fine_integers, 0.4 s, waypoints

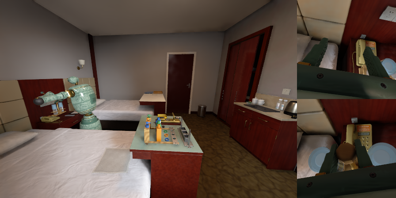R 546 -18 891, 80 9 -59, 11 -99 0, 32. L 538 214 974, 85 -16 -50, -18 -98 0, 71. Base. Camera -1026 1719 1342, -3 -97 -23, -100 3 -1
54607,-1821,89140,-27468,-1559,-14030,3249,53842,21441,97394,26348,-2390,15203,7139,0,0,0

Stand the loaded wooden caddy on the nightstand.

54396,-1812,87786,-27356,-1495,-14114,2075,54084,21441,95118,26411,-2392,15076,7139,11,-11,-4
